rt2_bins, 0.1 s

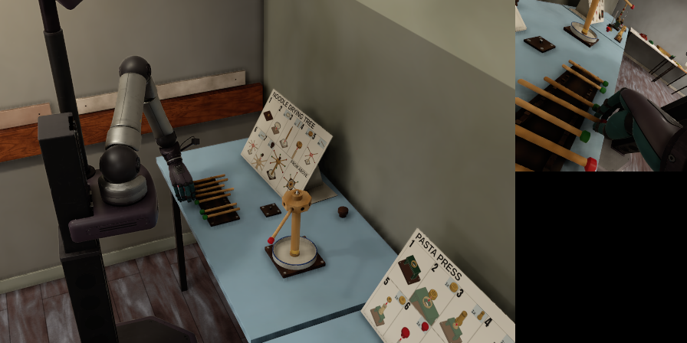R 307 273 799, 13 -6 -99, 10 -99 7, 7, tips 15 36 125, 22 57 126, 3 61 125, -12 51 119, -28 66 109. Base. Camera 14 -1545 2115, 24 80 -55, 96 -30 0

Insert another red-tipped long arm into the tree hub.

0 132 116 139 129 128 119 255 128 128 128 128 128 128 128 128 128 128 128 128 128 128 128 128 128 128
